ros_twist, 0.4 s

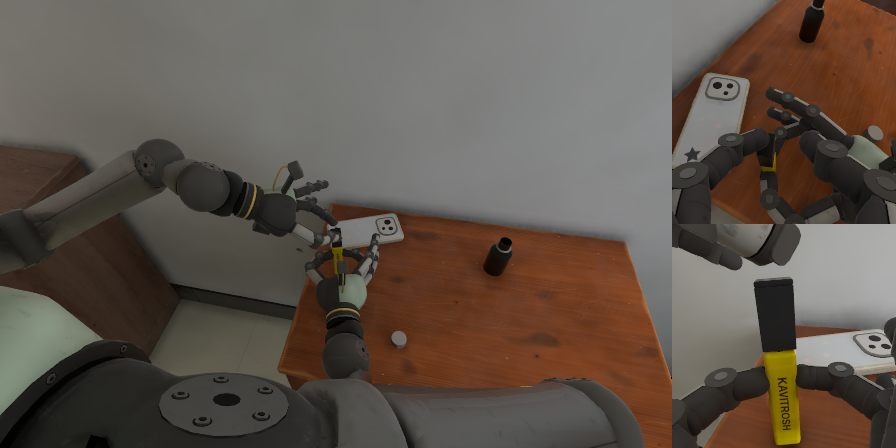R 510 -187 795, 95 28 -12, 28 -96 1, 14, tips 0 -18 128, 23 78 145, 0 14 130, -23 78 145. L 497 -181 882, 27 -77 -58, -91 -40 10, 21, tips 0 20 145, 23 -101 130, 0 -19 146, -23 -101 130. Camera 77 -314 1408, 62 18 -76, 22 -97 -5

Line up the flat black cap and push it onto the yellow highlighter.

right_twist: {linear: {x: 0.000, y: 0.000, z: 0.000}, angular: {x: 0.00, y: 0.00, z: 0.00}}
right_gripper: {position: 0.000}
right_thumb: {thumb_x: 0.000, thumb_y: 0.000, thumb_z: 0.000}
right_index: {index_x: 0.000, index_y: 0.000, index_z: 0.000}
right_middle: {middle_x: 0.000, middle_y: 0.000, middle_z: 0.000}
right_ring: {ring_x: 0.000, ring_y: 0.000, ring_z: 0.000}
left_twist: {linear: {x: -0.003, y: 0.001, z: -0.002}, angular: {x: 0.00, y: 0.00, z: 0.00}}
left_gripper: {position: 0.022}
left_thumb: {thumb_x: 0.000, thumb_y: 0.000, thumb_z: 0.000}
left_index: {index_x: 0.000, index_y: 0.000, index_z: 0.000}
left_middle: {middle_x: 0.000, middle_y: 0.000, middle_z: 0.000}
left_ring: {ring_x: 0.000, ring_y: 0.000, ring_z: 0.000}
